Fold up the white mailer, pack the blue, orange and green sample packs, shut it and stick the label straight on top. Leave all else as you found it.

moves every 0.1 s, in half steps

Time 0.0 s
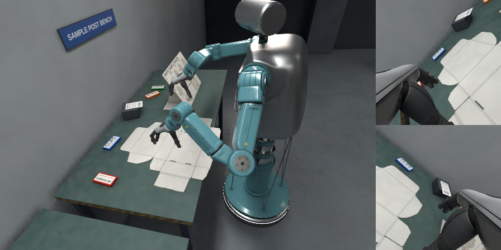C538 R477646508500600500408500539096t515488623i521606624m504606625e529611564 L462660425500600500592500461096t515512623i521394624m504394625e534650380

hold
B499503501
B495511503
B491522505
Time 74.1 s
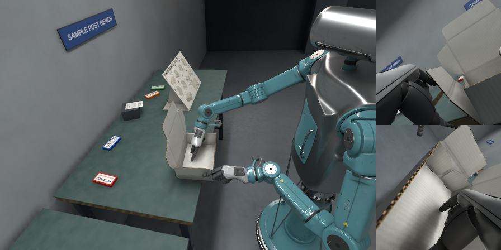C538 R493699446480598507461499408069t515488622i515601625m506543574e576644486 L512683389433571520574566514071t515512623i515396624m506456575e598670319

L480472576507482501500i501495498
Rt504504501 L470478561504494498500
L460482542500510500500
L467488525497528503500
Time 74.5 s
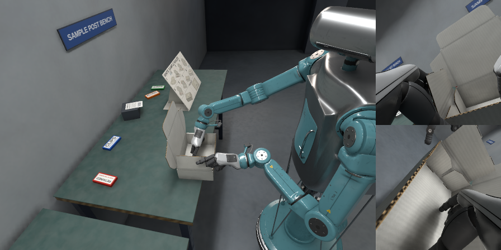C538 R493699446480598507461499408068t515488622i515601625m506543574e576644486 L506678403432570521573566517071t515512623i516395624m506456575e593673334

L481492518493540505500
L490496520489544501500i500498499e451470438
L492502525484540494500
R505524507 L489506530478530483500i500497499
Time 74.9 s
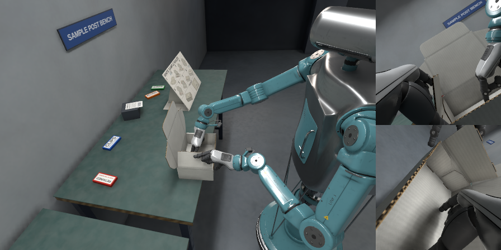C538 R493699446479598507461499408068t515488622i515601625m506543574e576644486 L504677408441574533575565489070t515512623i515396624m506456575e583668324

L487510536471520472500
L487516539470506465500
L488518538468496461500i501498499
L486522531468494458500i501500500
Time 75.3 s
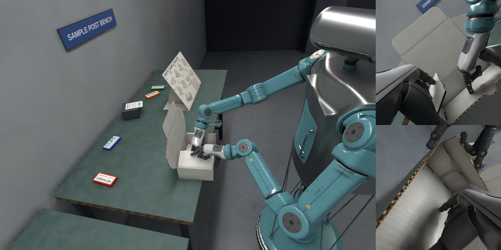C538 R493699446479598507461499408068t515489623i515601625m506543574e576644486 L503680414459589519586545476073t515512623i515392623m506456575e569664332

L486522519468498458500e438472563
L486524509468496458500i501499500
L488524505468494461500
Ri502489502 L492524500465492464500
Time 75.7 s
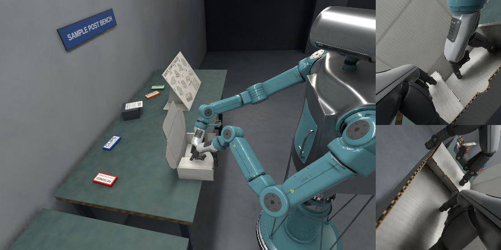C538 R493699446480598507461499408068t515489623i515601625m506543574e576644486 L502685416490599493596508473072t515512623i516394624m506456575e558659345

L494522492463494467500
L496522486457498470500
L498524482456502474500
R506526514 L499520483463500478500i499503501
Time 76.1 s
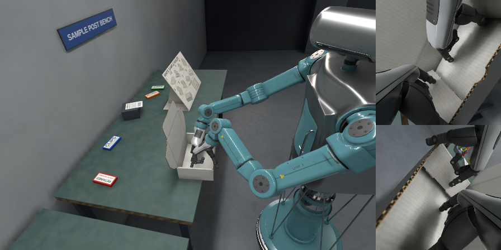C538 R493699446479598507461499408068t515489623i516601625m506543574e576644486 L502689412510593463595480475074t515512623i516390622m506456575e552652357

R507528519 L499518486472496480500i499504501
R507530525t504503500 L498512487477490487500i499505502
R509534526t504502500i501490502 L496506486480484493500
R507536528t504501500 L495502485487480499500i499505502
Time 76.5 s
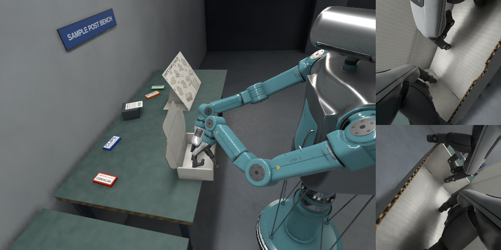C538 R493699447480598508461499408063t517493623i516599626m506543574e576643487 L503690409519585452594470484074t515512623i519391623m506456575e550648365

R509538526 L492502479495474506500i497507502
Rt502498500 L490502475498470509500
L491504474496470507500i491509502
R507540519 L491506474495476503500i487509502
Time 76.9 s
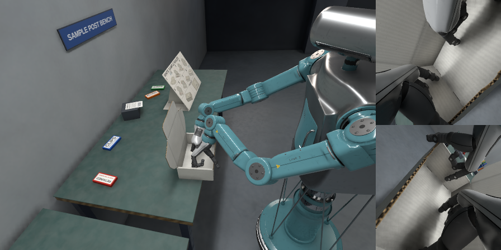C538 R493698448480598509460500408058t518498623i516598626m506543574e576643488 L503689408522586455597474499074t515512623i527391623m506456575e550648366

Li485510503
Rt501496500i500492502 Li484511503
Ri500492501 Li488510502
Rt500496499
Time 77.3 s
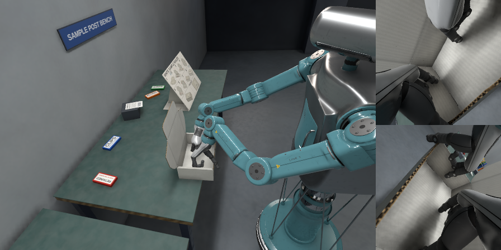C538 R493698448480598509460500408058t518498624i516597626m506543574e576643487 L502690407523586454597474500072t515512623i521394624m506456575e550647366

Ri500493501 Li487509501m501500499
Li486509501
Rt502496500 L495504488499494501500i486509501
R505536512 L497506495501504499500i486509501
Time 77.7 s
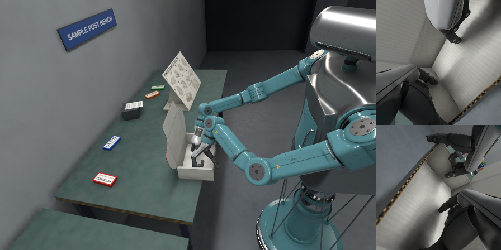C538 R493699448480598508460500408058t518497623i516597626m506543574e576643488 L502690408523586455596474498072t515513622i518395624m507456574e550648366

R503536508 L496506502507514498500i486509501
R503534503i500493501 L494498500516510506500t501499500i488508500
R504532501i499494501 L491488495525502517500m499500501
R503532503 L490482494530498521500i492500498e508520443
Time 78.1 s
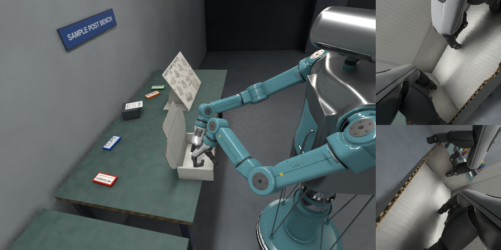C538 R493698447479598507461498408060t517493623i515593626m506543574e576644487 L502689408514593465597481487066t516511623i511405626m506457574e552651359

Ri500497501 L490480494531496519500i493496497
R502532507503500497500i501498500 L490486491533492511500i493494497
Ri501499500 L489494488531488504500i494492496
Ri501500500 L492502488524488500500t499501501i494491496
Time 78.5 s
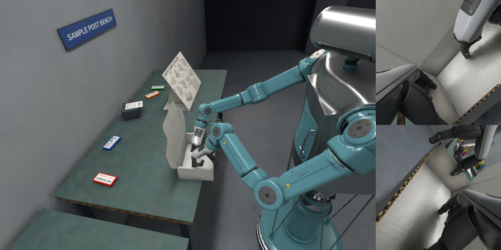C538 R493698447479598507462498408060t517493623i515593626m506543574e576643487 L501686408509598485599489487067t516511623i511403626m506456575e554655350

Ri501501500 L495510488514490499500i495490496
R505532507 L497518489507492501500i496489496
Ri501501500 L497522489i497490496
L499526489501496499500i498491496
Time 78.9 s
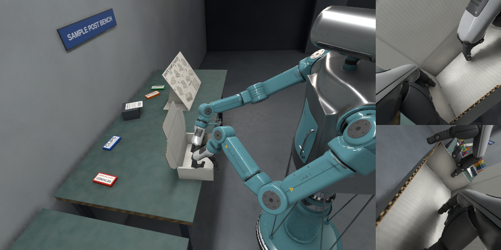C538 R493698447479598507461499408060t517494623i515594626m506543574e576643487 L502687408508599493599491489071t515512623i511395623m506456575e557657347

Ri502502500 L502530489i499492496
L502530489i500494497
L502530489500496494500i501496498m501500499
Ri502503500
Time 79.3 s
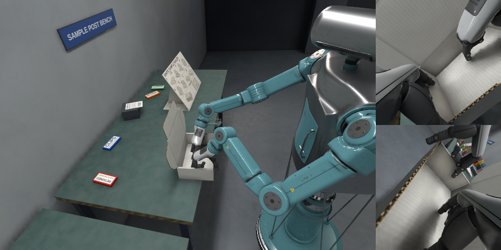C538 R493698447479598507461499408060t517494623i515594626m506543574e576643487 L502688408506600494599493489073t515512623i512393622m506456575e557658346

Li501496499
Ri502504499 Li502499500
Li503502501
R503530505i502505499 Lm501501498
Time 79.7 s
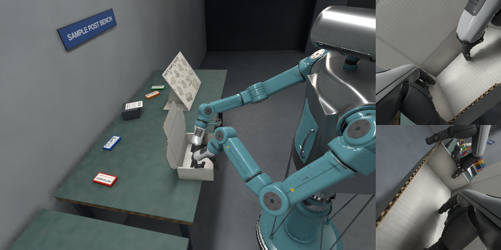C538 R493698447479598508461499408060t517494623i515594626m506543574e576643487 L502688408506600493599494489073t515512623i515393623m506456575e557658346

R503516500 L498520487
R501496493 L494510489500494492500
R499472489 L488500489
R498444485i502503499 L485492492500494494500
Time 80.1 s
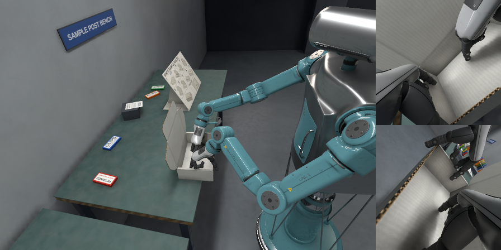C538 R493696446481598508461500408063t519493623i517599626m506543574e576643487 L501688407508599492599491490072t515513623i515394623m507457573e556657347

R498426487t499498501i499506499 L477490501
R500416492t497496500i498506498 L468492512m500500501
R500416497499506499500t496496500e489468522 L456496517
R501424501497512497500 L445500520500498500500m499500501
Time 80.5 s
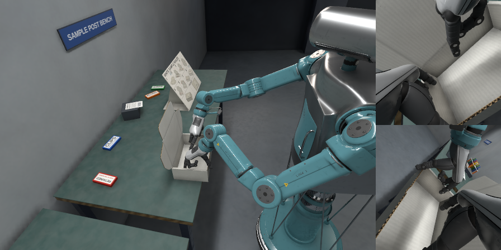C538 R493677444481598508458500409070t516489623i515605624m506543574e574638491 L493686409510599492599489492072t515513622i515394623m507457574e553654351

R506442511496522496500t499498500i500501500 L440502522500496500500
R510458522494532495500 L440500522
R515472532491540492500 L447500517t501498501
R515474535491544492500 L457500515
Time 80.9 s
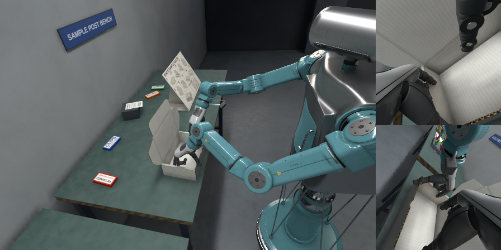C538 R495668449487599507437497422072t516487623i516606624m506543574e576636497 L481686413511599492599489494073t514513622i515394623m506457574e548647359

R515476535491546492500 L471500512506502502500
R515476535491546492500 L482500508511506502500
R515478535492546491500 L495490506517510502500
R515478535492546491500 L503474505518514500500t502498500
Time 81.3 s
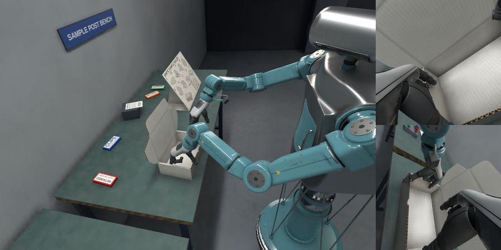C538 R499663457495600504415498448072t516488623i516606624m506543574e580637502 L478684415510600500599490487071t515512623i515394623m506457574e547645360

R515476535493546493500 L510450498516514501500t501499500
R515476535493544493500 L515430489508510500500t500501500e490492469
R511484526494532495500 L520418472e487486464
L523414456500502500500
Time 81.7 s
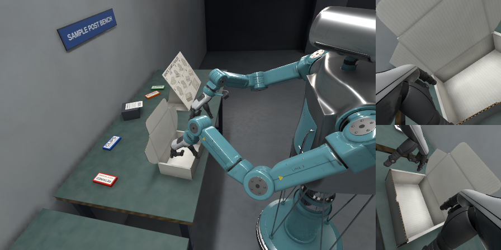C538 R502659463499600500404499473072t516488623i516606624m506543574e582637506 L481669412509599505598492481072t516512623i515394623m506457574e545644353

L518438462
L509474481
hold
hold
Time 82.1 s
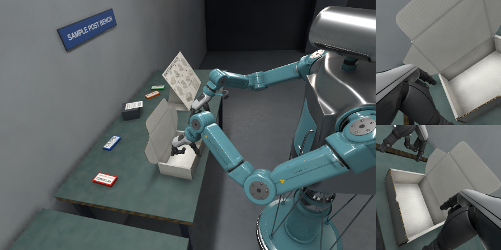C538 R502659463500600500404500473072t516488623i516606624m506543574e582637506 L483663408509599505598492481072t516512623i515394623m506457574e545644349

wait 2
L500500500
R503500500 L500498500
hold
R503500500
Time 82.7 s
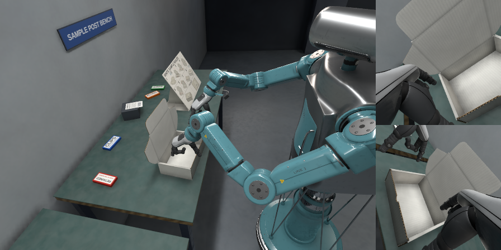C538 R502659463500600500404500472072t516488623i516606624m506543574e582637506 L483663408510599505598491481072t516512623i515394623m506457574e544643349

hold
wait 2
Li501500500m500500503
Li503500501m500499518
Li504500501m498480540
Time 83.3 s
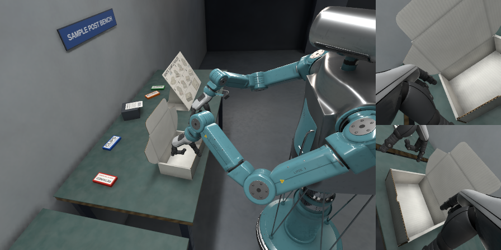C538 R502659463500600500404500472072t516488623i516606624m506543574e582637506 L483663408510599505598492481072t516512623i517394624m506457587e544643349

Li504500501m498450545
Lm499441530
Lm500464511
Li501500500m500480500
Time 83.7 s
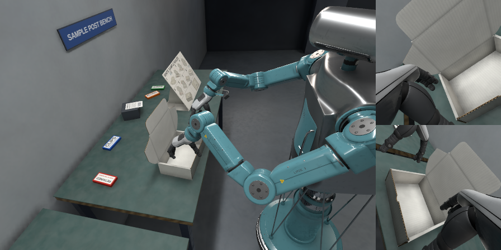C538 R502659463500600500404500472072t516488623i516606624m506543574e582637506 L483663408510599505598492481096t516512623i521394624m504400627e544643349

Lm500492499
hold
Rm500500503
Ri502500500m499501518
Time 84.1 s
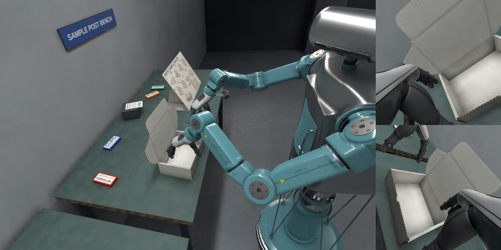C538 R502659463500600500404500472072t516487623i516606624m506543577e582637506 L483663408510599505598492481096t516512623i521394624m504394626e544643349

Ri504500500m498520540
Ri505500500m498550544
Rm499559529
Rm500536511
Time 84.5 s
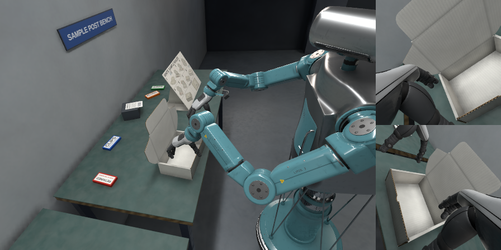C538 R502659463500600500404500472096t516488623i521605624m504595626e582637506 L483663408510599505598492481096t516512623i521394624m504394626e544643349

Rm500519500
Rm500508499
R502496504499502499500 L503498497
R508468534494514500500 L510478477
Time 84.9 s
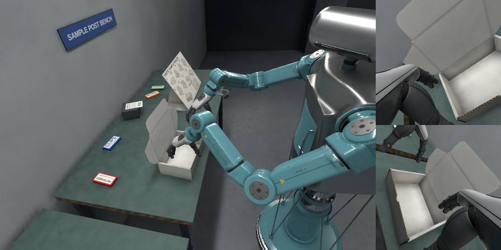C538 R503658463500600499403500474096t516488623i521605624m504606625e583637506 L484662407510599505598491481096t516512623i521394624m504394626e544643349

R515432570492526503500 L517456454499502501500
R521414588489532503500 L522444442497502503500
R522412589487534502500 L523444441497502503500
R521414588487534502500 L523444441497500503500
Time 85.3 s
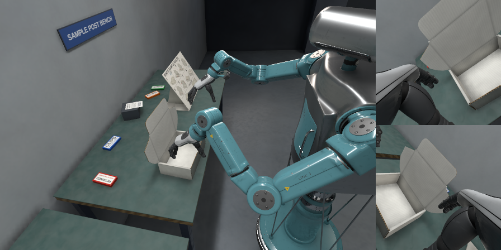C538 R507640481496600491400496498096t516488623i521605624m504606625e587632515 L488651395507600504598494479096t516512623i521394624m504394626e544642341

R521414588489534501500 L522444439499500501500
R521412588490536502500 L523444441499502501500e495480455
R521412588489536503500 L522444439497502503500e492466440
R521414588487534502500 L522442439e493452430
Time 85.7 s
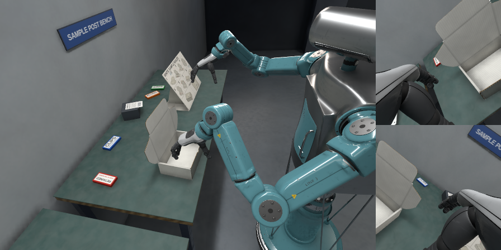C538 R510624498492598485402495521096t516488623i521605624m504606625e590624522 L492640384505600503598496479096t516512623i521394624m504394626e543638330

R522414589489534501500 L523442441499502501500e496446427
R522414589490534502500 L525442439497502503500e501444426
R522414587489534503500 L522444439e507440429
R522414589489534503500 L522442439499500501500e513436428
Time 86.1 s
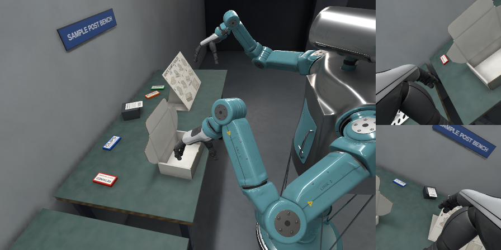C538 R515603519484596478412497548096t516488623i521605624m504606625e592613526 L497627369502600501598498478096t516512623i521394624m504394626e544626314

R522414589490534502500 L523444441499502501500e520436429
R522414587490536502500 L523444441497502503500e524438433
R522418581489534503500 L521446444e529440440
R514448553493522502500 L513464461e522462460
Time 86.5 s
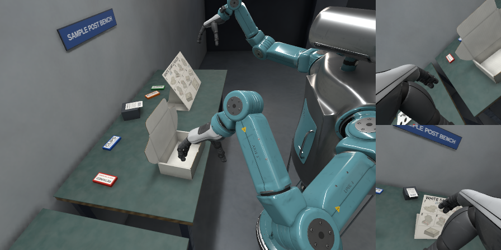C538 R520585536477594474426500567096t516488623i521605624m504606625e592600527 L502615357500600500597500477096t516512623i521394624m504394626e549613300

R504480522
R497500503 L499500499500500500500
hold
hold
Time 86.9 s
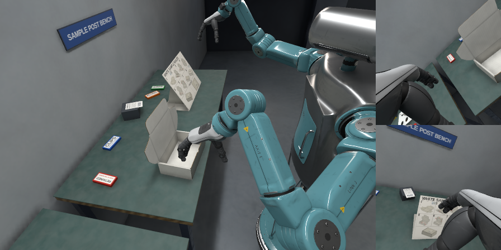C538 R520584537477594475427500568096t516488623i521605624m504606625e592598527 L502615356500600500597500477096t516512623i521394624m504394626e550611298

R500506500 L500506500
R496520502e493524499 L499520501e495524503
R494536500e484542499 L497536500e489544506
R494550500e482558500 L496548502e486556506
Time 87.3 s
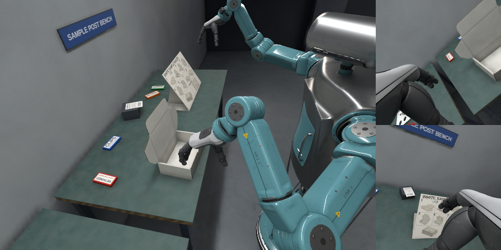C538 R519590537477594475427500569096t516488623i521605624m504606625e590602527 L502620356500600500597500477096t516512623i521394624m504394626e549616299

R497556500e485562502 L497554500e490556502
R500556500e486564504 L500556500e493556499
R500552500e486558504 L500552500499500499500e492552500
R500544500499500499500e485548502 L500542500e489544501
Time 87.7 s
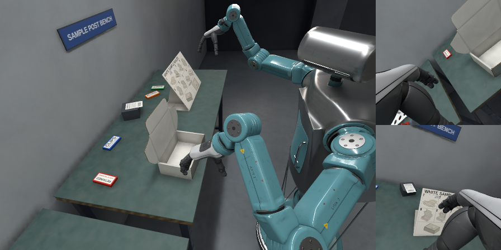C538 R519602537477594475427500569096t516488623i521605624m504606625e587616528 L502632357500600499597499477096t516512623i521394624m504394626e547628299

R500542500e486546504 L500542500e490544499
R500540500e489546506 L500540500e490546499
R500540500e496544510 L500542500e490546499
R501538501e501540514 L500538500e490544499
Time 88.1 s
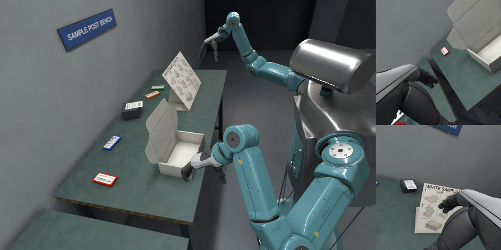C538 R519611538477594475427501569096t516488623i521605624m504606625e585626529 L502640357500600500597499477096t516512623i521394624m504394626e545637299

R503538500e502538515 L501538499e490542499
R501536499e502536515 L503536500e489542498
R503528500500500500500e499532513 L503528500501500501500e485538502
R504512498501500501500e498520509 L503514500e486526504
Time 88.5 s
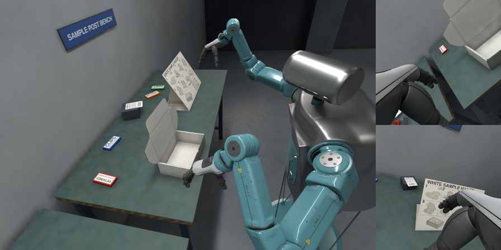C538 R520617538477594475427501569096t516488623i521605624m504606625e586634532 L502647356500600500597500477096t516512623i521394624m504394626e542646299

Le494508500
hold
L500500500
R499504501
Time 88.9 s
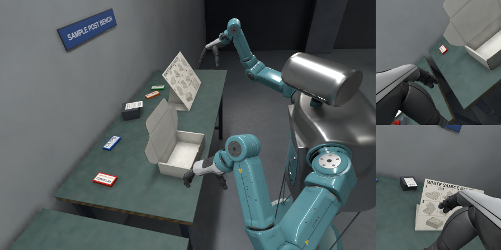C538 R520617537476594475427500569096t516488623i521605624m504606625e586634533 L503647356500600500597500477096t516512623i521394624m504394626e542647299

hold
hold
B502497504
B503492513
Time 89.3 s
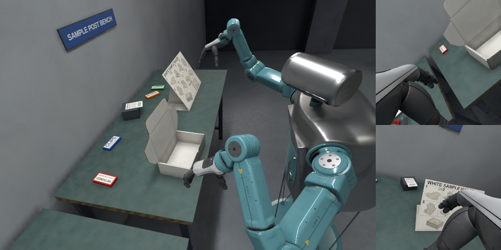C538 R519617537477594475427500568096t516488623i521605624m504606625e585634533 L503647356500600500598500478096t516512623i521394624m504394626e542647299

B505485523
B507478533
B509473542
B511468550
